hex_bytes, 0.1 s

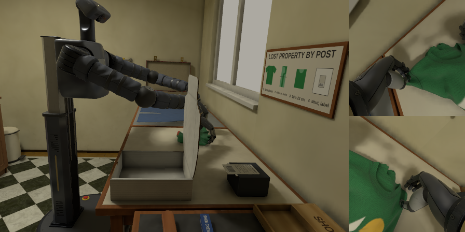R 184 410 1187, -10 99 1, 99 10 -11, 39, tips 15 20 124, 21 74 125, 4 74 125, -13 74 122, -28 77 109. L 176 369 1397, -22 98 -1, -97 -22 -7, 0, tips 16 -46 122, 22 -59 126, 4 -56 124, -12 -51 121, -28 -53 110. Base. Camera 442, 1 23 97, 100 -5 0

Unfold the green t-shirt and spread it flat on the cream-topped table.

80680C82F800800800974800800800800800800800800800800800800800800800800800800800800800FFF800800800800800800800800800800800800800800800800800800
